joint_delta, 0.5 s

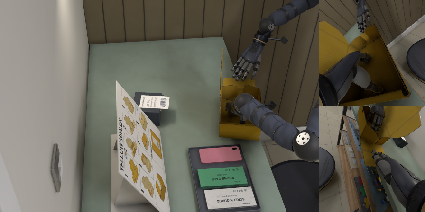R joints 6 62 -42 115 69 -39 -31, 368 -215 806, 1 4 -100, 47 88 4, 30, tips 56 104 74, 27 143 97, 4 153 102, -18 145 97, -40 123 85. L joints 32 52 -64 109 72 -46 -35, 398 133 816, 1 -2 -100, -22 98 -2, 96, tips 16 9 123, 21 -105 124, 4 -106 125, -12 -107 122, -28 -105 102. Torso joints 755. Base. Camera 419 1451 2017, 17 -74 -65, -98 -21 -1

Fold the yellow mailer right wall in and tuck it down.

R509479491481478487504501t499501500i500500500m500500501r500500500l500500500 L516499498544488462531499t500501500m499500501r500500500l500500500 B500500500
